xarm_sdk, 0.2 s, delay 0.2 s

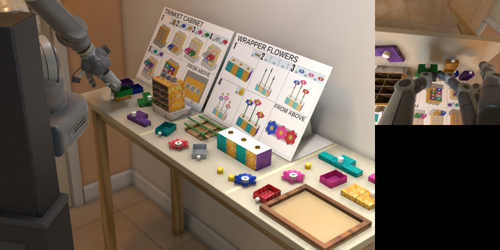R 688 52 878, 44 -29 -85, 59 81 3, 0, tips 0 -12 175, 30 103 173, 0 6 177, -30 103 173. Base. Camera -1094 -684 1680, 86 23 -45, 25 -97 -2
arm.set_servo_cartesian([687.9, 52.1, 877.9, 178.3, 31.7, 142.9])
arm.set_gripper_position(0)
arm.move_thumb(0.0, -11.8, 174.8)
arm.move_index(30.3, 103.0, 172.6)
arm.move_middle(0.0, 6.5, 177.1)
arm.move_ring(-30.3, 103.0, 172.6)
base.move(0.0, 0.0, 0.0)

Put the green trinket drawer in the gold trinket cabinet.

arm.set_servo_cartesian([624.8, -27.0, 878.9, 179.1, 35.1, 148.4])
arm.move_thumb(0.0, 4.6, 166.9)
arm.move_index(30.3, 94.1, 175.9)
arm.move_middle(0.0, -19.5, 163.1)
arm.move_ring(-30.3, 94.1, 175.8)
